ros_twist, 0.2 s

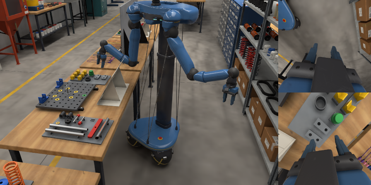R 302 -492 148, 16 -20 -97, -2 -98 20, 67. L 37 745 147, 0 1 -100, 0 100 1, 47. Base. Camera 1476 1401 1028, -58 -66 -48, -74 67 -2

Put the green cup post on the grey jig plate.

right_twist: {linear: {x: 0.000, y: 0.000, z: 0.000}, angular: {x: 0.00, y: 0.00, z: 0.00}}
right_gripper: {position: 0.067}
left_twist: {linear: {x: 0.000, y: 0.000, z: 0.000}, angular: {x: 0.00, y: 0.00, z: 0.00}}
left_gripper: {position: 0.047}
cmd_vel: {linear: {x: 0.004, y: -0.019}, angular: {z: 0.08}}
